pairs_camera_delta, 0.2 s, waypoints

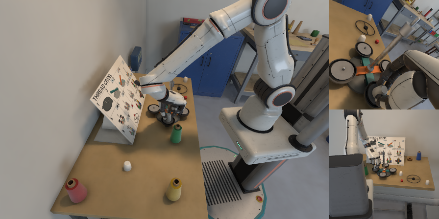R 21 30 851, -5 75 66, 71 -44 55, 19, tips 22 45 176, 33 85 178, 8 85 178, -14 61 80, -31 60 72. Base. Camera 666, 8 -74 -66

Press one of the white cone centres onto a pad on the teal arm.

position x=+0 y=+3 z=+2 grip=-15 thumb thumb_x=+3 thumb_y=+28 thumb_z=-10 index index_x=-2 index_y=-13 index_z=-5 middle middle_x=-1 middle_y=-16 middle_z=-7 ring ring_x=+0 ring_y=+0 ring_z=+0 little little_x=+1 little_y=-1 little_z=+0 | base forward=+0 left=+0 turn_left=+0.0
